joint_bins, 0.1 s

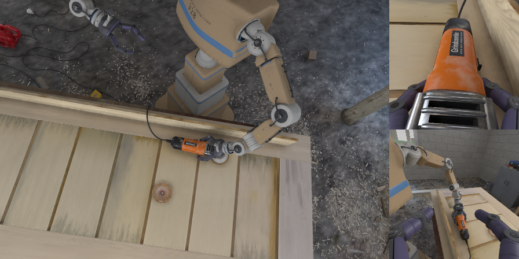R joints 103 9 -88 42 -65 77 125, 432 9 1317, -40 88 -27, 90 42 6, 64, tips 0 -41 146, 0 40 146. L joints 45 73 -105 83 7 23 151, 350 399 854, 47 -56 -68, -72 -69 8, 72, tips 0 46 145, 0 -43 148. Torso joints 617. Camera 747 646 2216, -30 -24 -93, -79 60 10

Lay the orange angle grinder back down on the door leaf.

128 128 128 128 128 128 128 131 128 128 128 128 128 128 128 128 128 128 128 128 128 205 128 125 129 128 130 128 128
